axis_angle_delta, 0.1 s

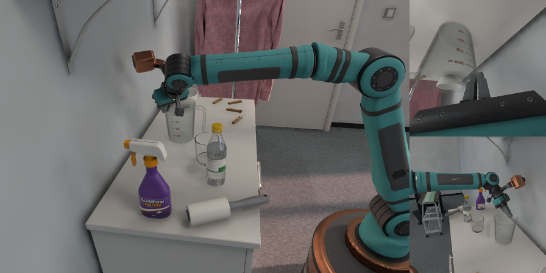R 624 677 1001, 63 0 -77, -8 99 -7, 5. Camera -231 998 1413, 75 -43 -51, -49 -87 0

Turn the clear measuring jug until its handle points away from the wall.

position: 0.0 0.0 -0.4; rotation: -0.68 0.20 -0.71 0.5; gripper: 0.5
